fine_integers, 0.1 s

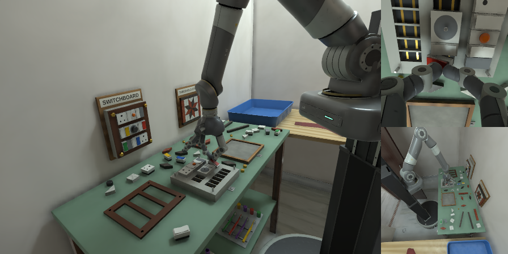R 471 -129 903, 0 0 -100, 79 -62 0, 0, tips 0 -16 173, 30 121 160, 0 7 172, -30 122 159. Base. Camera 532 602 1291, 2 -94 -33, -100 0 -8
47069,-12867,90338,-28220,-13743,-45,0,0,-1551,17264,3034,12137,16004,0,737,17212,-3034,12222,15930,0,0,0

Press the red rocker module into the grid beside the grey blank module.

47015,-12829,90241,-28210,-13741,-36,0,0,-51,16664,3034,11937,16204,0,-1163,16312,-3034,11922,16230,2,-1,0
